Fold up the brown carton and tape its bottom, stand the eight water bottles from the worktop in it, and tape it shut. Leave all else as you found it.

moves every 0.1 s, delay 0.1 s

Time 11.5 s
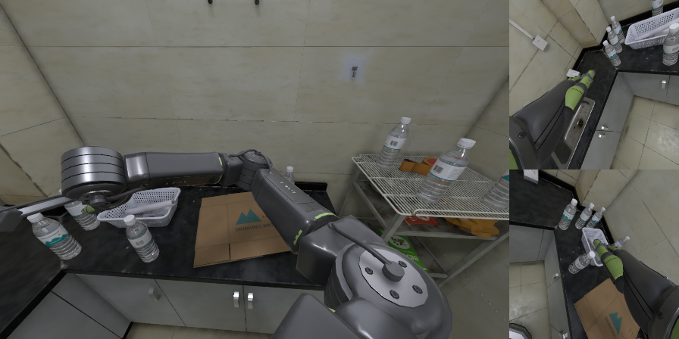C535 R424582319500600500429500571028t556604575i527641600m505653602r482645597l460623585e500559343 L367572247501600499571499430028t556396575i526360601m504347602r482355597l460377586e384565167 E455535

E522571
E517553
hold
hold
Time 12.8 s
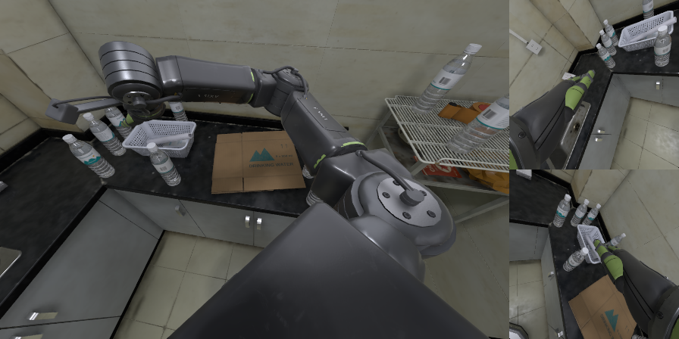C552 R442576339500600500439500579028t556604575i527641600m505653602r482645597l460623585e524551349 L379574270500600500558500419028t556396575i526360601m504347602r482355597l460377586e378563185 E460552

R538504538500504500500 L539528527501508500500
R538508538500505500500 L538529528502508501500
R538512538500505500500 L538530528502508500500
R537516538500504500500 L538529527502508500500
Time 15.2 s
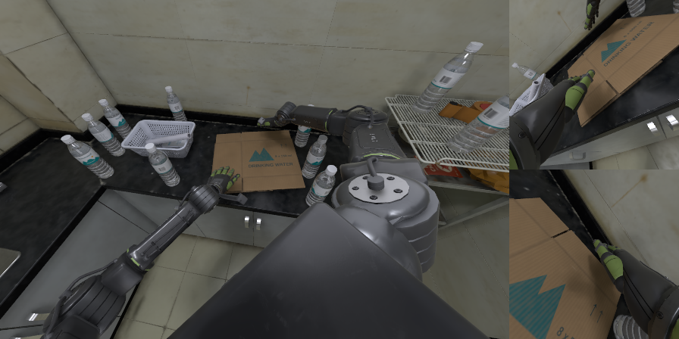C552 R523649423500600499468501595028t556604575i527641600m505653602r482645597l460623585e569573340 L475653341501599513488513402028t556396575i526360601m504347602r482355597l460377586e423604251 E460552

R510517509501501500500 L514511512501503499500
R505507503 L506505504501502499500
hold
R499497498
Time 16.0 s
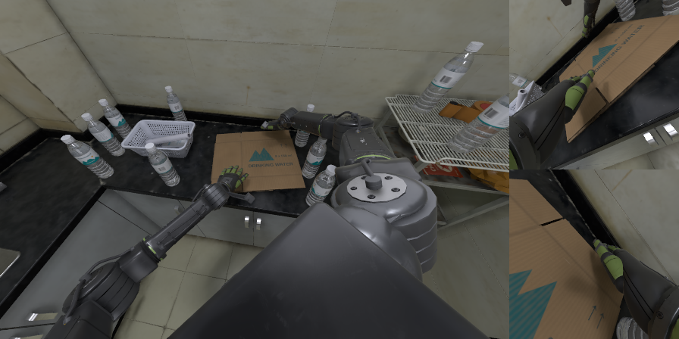C552 R526654426500600500468500595028t556604575i527641600m505653602r482645597l460623585e566576340 L479657345502599514485514402028t556396575i526360601m504347602r482355597l460377586e427603254 E460552

R499496497
hold
hold
hold
R499503498 L499503498
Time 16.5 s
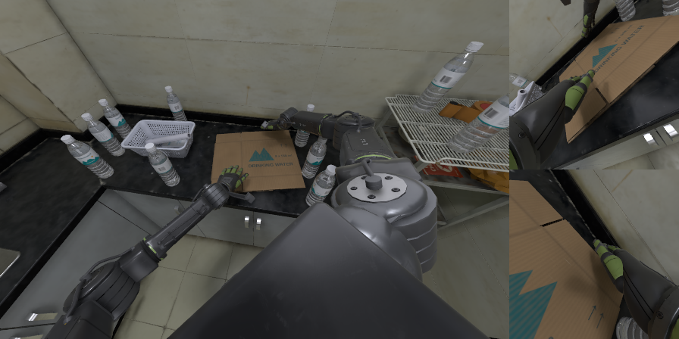C552 R526653426500600500468500595028t556604575i527641600m505653602r482645597l460623585e567576341 L479657345502599514485514402028t556396575i526360601m504347602r482355597l460377586e427603254 E460552

R499509498 L499508498500499501500
R498514498 L499514498
R498517499 L500517499500499500500
R499517499 L500517499
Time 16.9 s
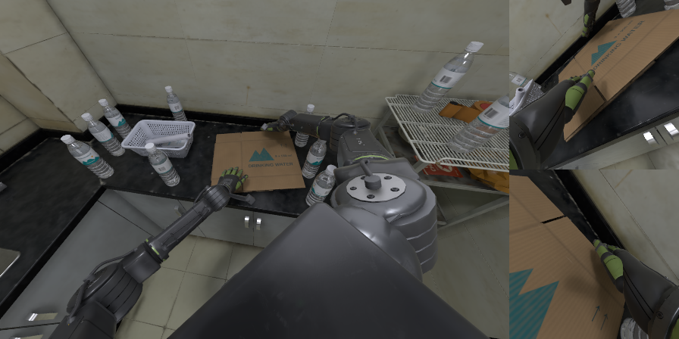C552 R526658426500600500468500595028t556604575i527641600m505653602r482645597l460623585e563579341 L479661345501599513486513402028t556396575i526360601m504347602r482355597l460377586e429605254 E460552

R500514498 L500513498
R500511498 L500511498
R500511497 L500510499
R500510496 L500507499
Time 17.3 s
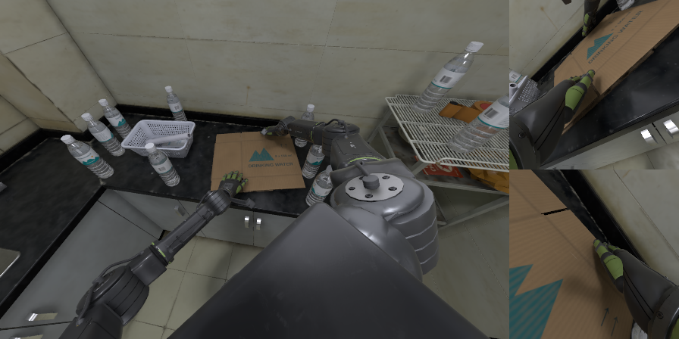C552 R526664427499600501469499595030t556604575i526644596m505653602r482645597l460623585e559583341 L479668345502599514486514402029t556396575i526359600m504347602r482355597l460377586e431606253 E460552

R500508496499499499500i501499500 L500506499i501498497m501500500
R500507496i501497503 Li501498497m501501501
Ri501496503m499500500 Li502498497
Ri501496503 L499504499i502498497m502502502
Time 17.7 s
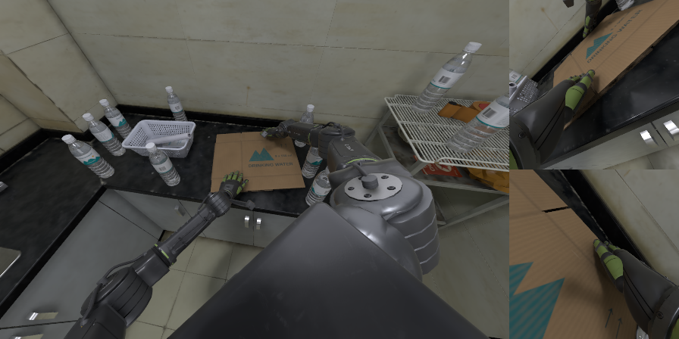C552 R525666428498600503468496595031t556604575i526646594m505654601r482645597l460623585e558584341 L479669346502599516486516402030t556396575i526357598m504345600r482355597l460377586e432607254 E460552

Ri501496503m499499501 Li502499497m502502503
Ri501495503 Li502499497
R499504492i502496503 L498502496i502499497m501503504
R497504488i502498500e502494502 L495502493i502499496
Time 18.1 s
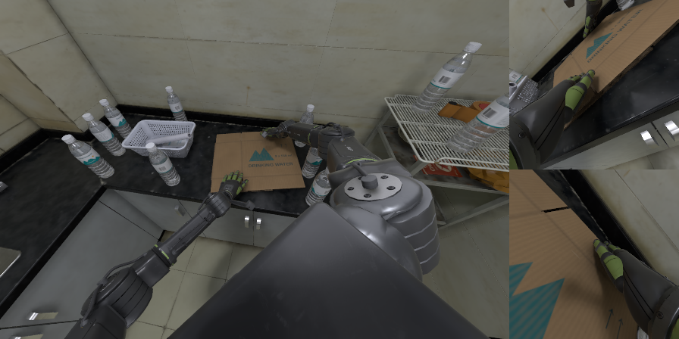C552 R525666428498600503468496595031t556604575i526646594m504655600r482645597l460623585e558584341 L479669346502599516486516402031t556396575i527357597m504345600r482355597l460377586e432607253 E460552

R494503482497501498500i502495504m500497504e508491501 L490502488497501501500i501499495
R492501476497502498500i502496504m501496505l500500501e514492499 L485502483498503501500i500499496
R492502471497503498500i503496505m502495506r500500501 L481502481498504500500i499501501m499505505r500501501
R493502470497504498500i503496505m502494507 L479501483498504500500i499502504m499505506
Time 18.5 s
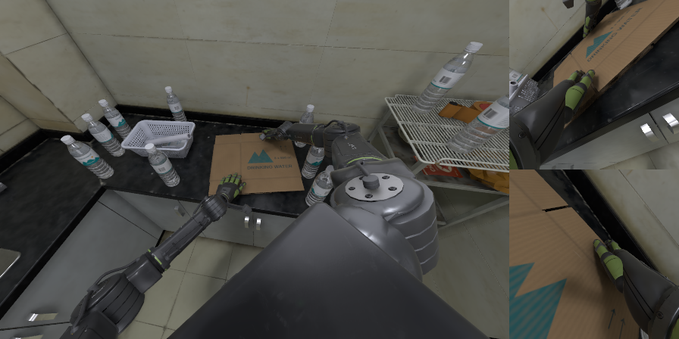C552 R523667421499600502471498596032t556604575i526645592m503657598r482645596l460623585e564580340 L474669340502599516483516403032t556396575i528355593m506344599r482355597l460377586e424608247 E460552

R494503470497504499500i503496506 L477501485498505500500i499503505m498506507r500501502e476490494
R495503471498505499500m501493508r500499501 L476502488498506500500m498506507
R497504471498506499500i503495507m501493508 L476502490498506500500i499501502m497506507r500499500
R498504471497507499500m501493508 L475502491497507500500m497506507
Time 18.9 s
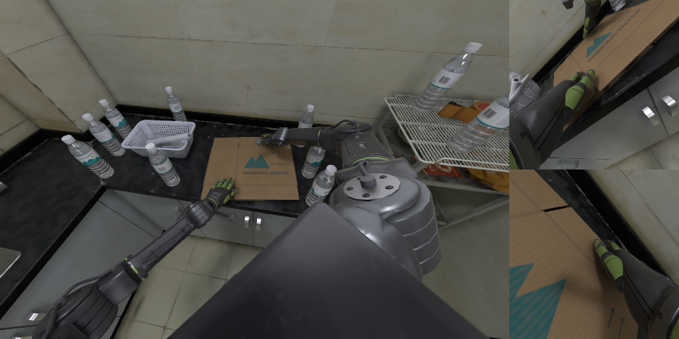C552 R521666412499600502480497598032t556604575i527646592m505655599r482645598l460623585e570580338 L466669336504599516474516405030t556396575i527357597m506345600r482356598l460377586e414604244 E460552

R498504471497507499500i503493508m500492509 L476503492497507501500m497506507
R499504471497507499500 L475503494497507501500i500500501m496507508r500499499
R499504472497508499500i502492509 L476503496497508501500m496507507r500499498
R499504473497508499500m499492509 L476503497497508501500m496506507
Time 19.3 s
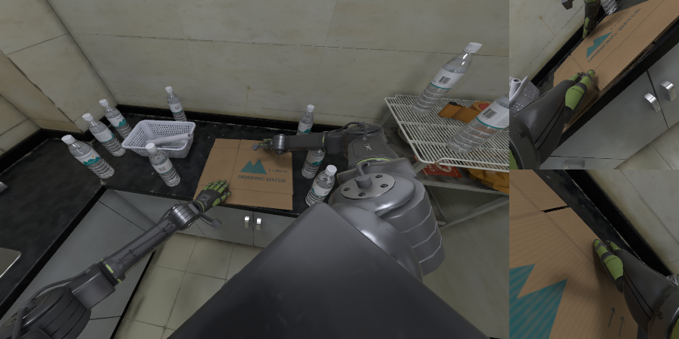C552 R520666403499600503492497600031t556604575i527646593m505654601r482645598l460623585e574579336 L457669334505599515463516409031t556396575i527356596m506345601r482354597l460377586e406597245 E460552

R499505474497507499500i502492509 L478503498497507501500m496507507
R500505475497507499500i502494507 L479503499497506501500i499500500m495507508r500500499
R500505479497505500500i501494508 L483503499496504501500
R500505484497503500500i501493508 L487503499496502501500m495508508
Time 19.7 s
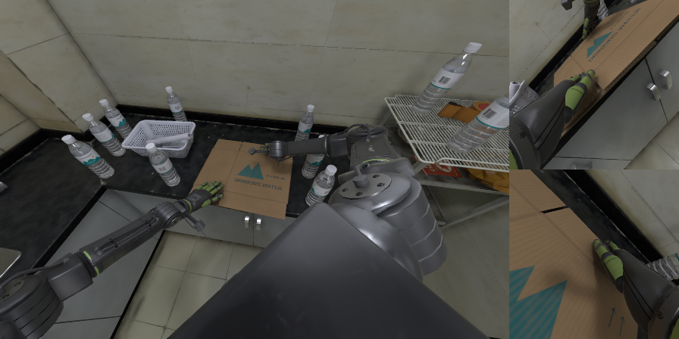C552 R520666395500600503504497600031t556604575i528646594m505654601r482645598l460623585e576580335 L449669334507599515452517414031t556396575i527356597m505346601r483356599l460377586e402586250 E460552

R500505489i500491510m498493507 Lr499498497
Ri500493509 Li500499498r498498497
Ri499491510m498493507
Rm498493507 Li500501500r498498496
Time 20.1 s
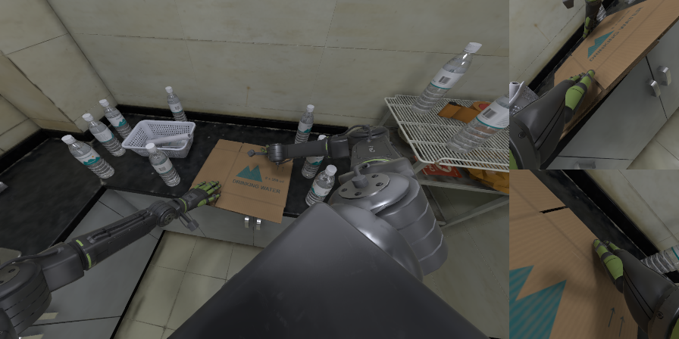C552 R520666393499600504505496600031t556604575i528646594m505653602r482645598l460623585e577580335 L447669334508599515450517415030t556396575i526356597m505346601r483357600l460377586e402583252 E460552

R500505493i499490510 L497503497i501499499r498498496
R500502494i499490510 L497500497r498498495
R500498495i499491509 L498496498i501499498r499497494
R501492498i499492508 L499488498i501498497r500498496
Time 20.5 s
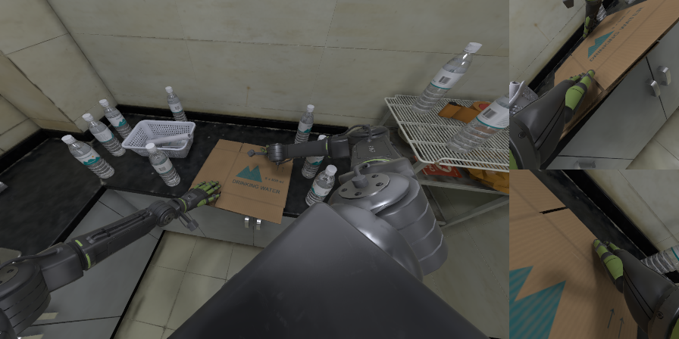C552 R520665393500600503505497600028t556604575i527643597m504652604r482645598l460623585e577579335 L447668334508599514450516415030t556396575i527356597m504347602r481355597l460377586e401583251 E460552

R501484500i499493507 L500480498i500498497r501500501
R500476498i499496504m500497503 L501475498i500498498m499502502r501502504
R497470494i500502498m501504496 L502475498m503495496r501502503
R493470486i500507494m501506494 L501481498i500498497m503494494
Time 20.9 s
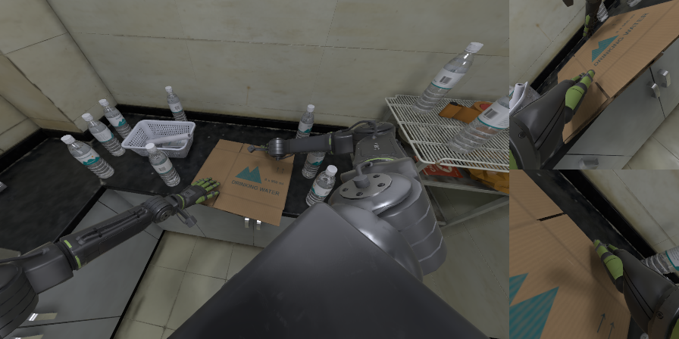C552 R520658392500600501505499600022t556604575i526636605m503647609r482645598l460623585e580574334 L447660333507599512451514414027t556396575i527356597m501353608r482355597l460377586e398579249 E460552

R489472479i501507493 L501487498m503496495
R489479479m500503497 L501494498i500501500m501500499
R491486483i500500499 Li500502502m501501500
R495493491i500499500 L500499499m500501500
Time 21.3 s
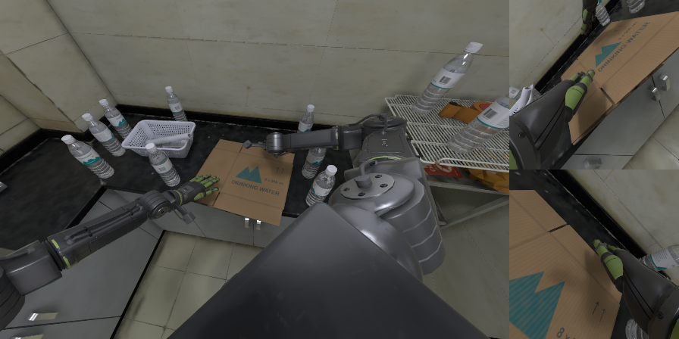C552 R516648385500600501505499600028t556604575i527641600m504653602r482645598l460623585e582572334 L447656333506599512451514414028t556396575i527356596m504350607r482356598l460377586e397577249 E460552

Ri500499500 Lm500496494
R500499498i500504495
R500499498
hold
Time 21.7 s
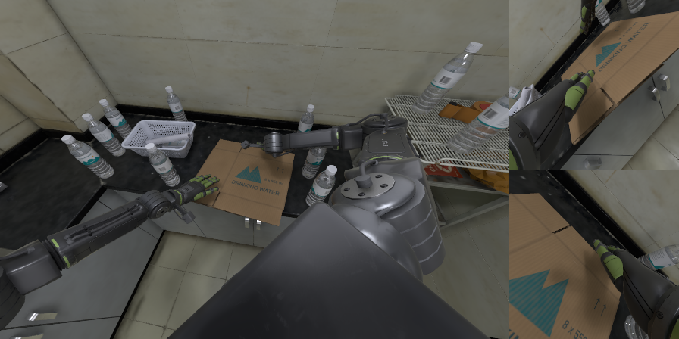C552 R515647383500600500505500600028t556604575i526639602m504654602r482645598l460623585e582572334 L447656333506599512451513414028t556396575i527357597m504350607r482356598l460377586e397577249 E460552

hold
R500499499 L500498497
hold
Ri500499500
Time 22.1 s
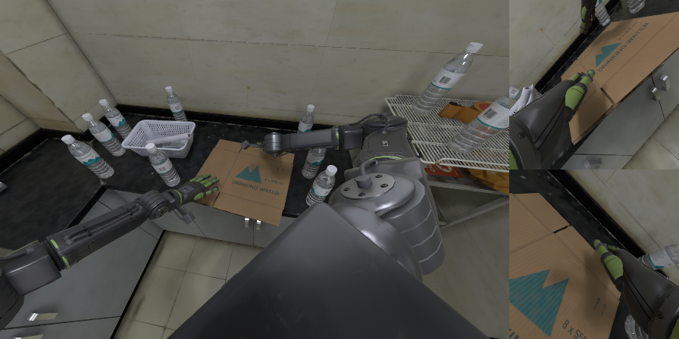C552 R515647383500600500505500600028t556604575i526641601m504654602r482645598l460623585e582572334 L447656333506599512451514414028t556396575i527357597m504350606r482356598l460377586e397577249 E460552

Ri501503496 L500499498
hold
hold
Rt503498501i500502498
Rt518481511i498493506m500493506r500498502
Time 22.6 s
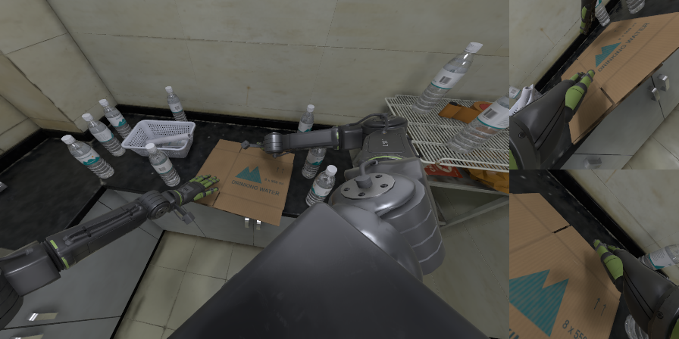C552 R515648383500600500505500600029t556603575i527641600m504654602r482645598l460623585e582572334 L447656333507599512451514414028t556396575i527357597m504350606r482356598l460377586e397577249 E460552

Rt521453529i496480517m500479516r502489510l502497504
Rt499426542i496474519m500464520r503479517l505492509
Rt456412538i497476515m500465515r504474517l509485514
Rt442431519i498483508l509486512
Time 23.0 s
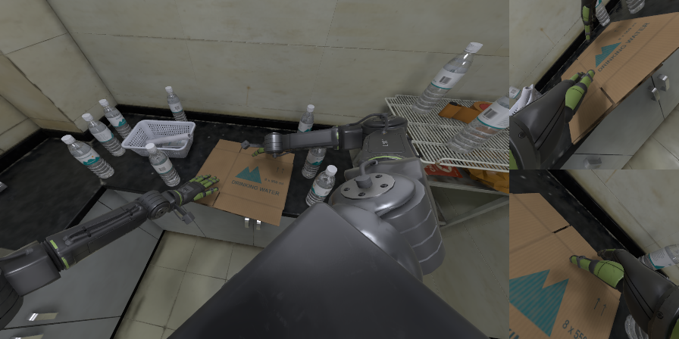C552 R515648383500600500505500600073t561528620i522615620m504618623r485624615l466614595e582572334 L447656333507599512451514414028t556396575i527357597m504350606r482356598l460377586e397577249 E460552

Rt461461503m500489502r502483507l506491507
R500499499t485482497l503496503
Rt493493498
R498498497499501501500t493513500i500484501m500488500r500488501l501491505 L499499498500499500500
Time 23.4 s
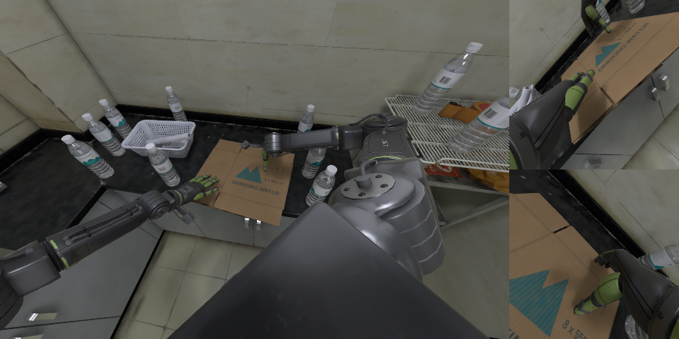C552 R515648383500600500505500600096t520488623i521606624m504607625r487607621l472605602e582572334 L447656333506599512451514414028t556396575i527357597m504350606r482356598l460377586e396577249 E460552

R494495494498502504500t495512501i500483501m500487500r500488500 L496499498500496500500
R488490489496503509500t498513500i500486500m500488500r500489500l500491504 L490499497501492500500
R482486483493505515500t500510500i500487500m500488500r500489500l500490504 L484500496501487500500m500501500
R476484478491507518500t500511500i500486500m500488500r500488500l500491502 L480500496500483500500m500497496
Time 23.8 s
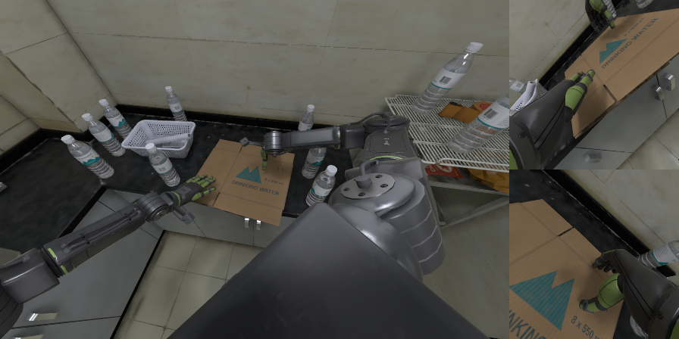C552 R510644379486599494510507599068t515505624i521585625m504591625r487592622l472593608e583570334 L443656332505599513462514409028t556396575i527357597m504351607r482356598l460377586e395582244 E460552

R474483476489508520500t500510500i500487500m500488500r500488500l501484501 L477500497500481500500
R474484476488509521500t500510500i500495500m500488500r500488500 L477500497501481500500
R475485475488509520500t500505500i500500501m500493500r500491500l500495500 L480501497501483500500
R476486475487509519500t500508499i500495500m500499500r500493500l500497500 L486500498500488500500
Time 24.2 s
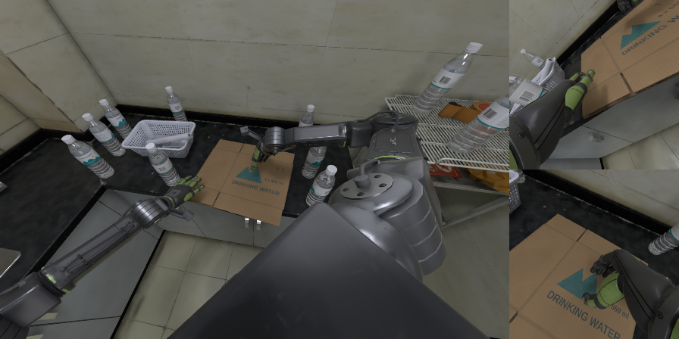C552 R497638369456588482517527595044t515517624i521575625m504576625r487576622l473578609e585569333 L434657331502599514488514402028t556396575i527357597m504350607r482356598l460377586e395591236 E460552

R477486476486510519500t500501500i500498500m500497500 L492500498500494500500
R479487476485510518500t500503500 L496500499500498500500
R480487476485510517500t501515497i500493498m500495499 L499499499
R481486476484511516500t500502500i500501500m500499500 L500498499
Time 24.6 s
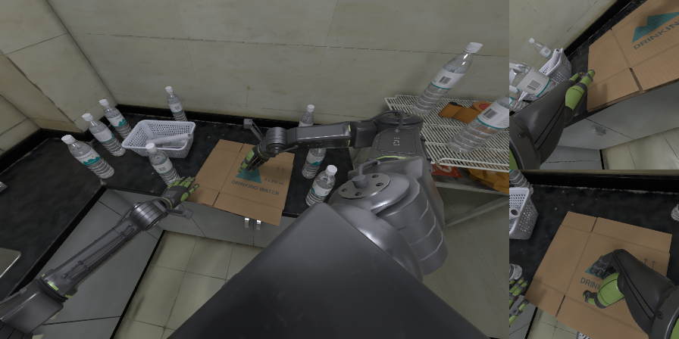C552 R487632358431568474520552583033t515524624i521570625m504572625r487573622l473575609e587568332 L431657331501599514494514401028t556396575i527357597m504350607r482356598l460377586e395592235 E460552

R482486477483511516500i500502501
R483485478483510516500i500504501
R485486479483510515500
R486485479482511514500
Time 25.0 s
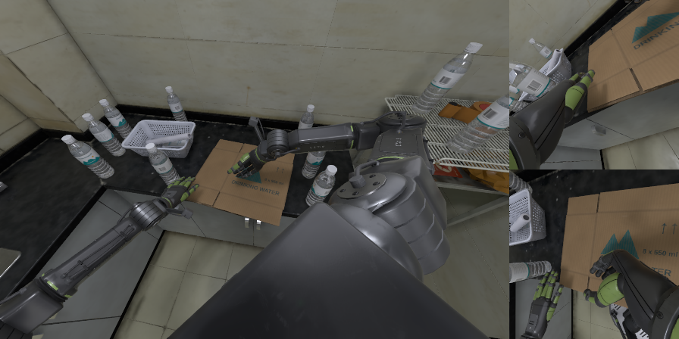C552 R479625349414542472516575564036t515522624i521572625m504572625r487573622l473575609e588568331 L431657331501599514494514401028t556396575i527357597m504350607r482356598l460377586e395592235 E460552

R487486480482511513500
R488486481482510513500e501498500
R489486482481510513500 Le499498502
R490486483480510512500
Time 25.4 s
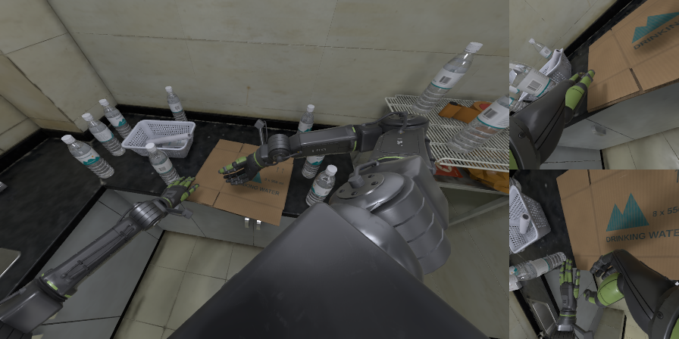C552 R473618342404517479508592538036t515521624i521572625m504573625r487573622l473575609e589568330 L431657331501599514494514401028t556396575i527357597m504350607r482356598l460377586e395591235 E460552

R491486483480510511500
R492487484480509511500
R492487485480509511500
R493488486480510511500
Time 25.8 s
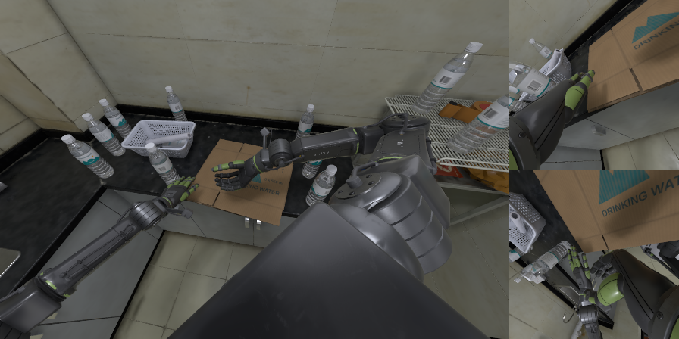C552 R469612336400495492494600508036t515521624i521572625m504573625r487573622l473575609e589569330 L431657331501599514494514401028t556396575i527357597m504350607r482356598l460377586e395591235 E460552

R495488487479509511500
R496489488479509510500
R496489488479509510500
R497490488479508510500
